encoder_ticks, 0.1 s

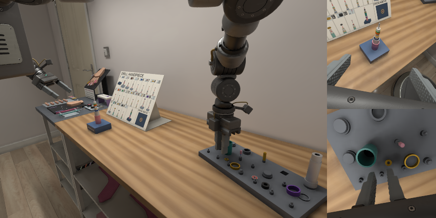R joints 76 77 -116 88 -51 -2 156, 359 -610 59, 0 0 -100, -82 -57 0, 21. L joints 92 41 -123 103 -14 11 72, 542 129 211, 13 -72 -68, -98 -18 0, 110. Torso joints 849. Camera -221 -543 390, 93 21 -31, 20 -98 -5
2912,2918,733,3045,1472,2030,3827,21,3098,2518,647,3216,1891,2174,2871,110,849

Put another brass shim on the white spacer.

2898,2926,734,3020,1486,2040,3823,21,3098,2518,647,3216,1891,2175,2871,110,849
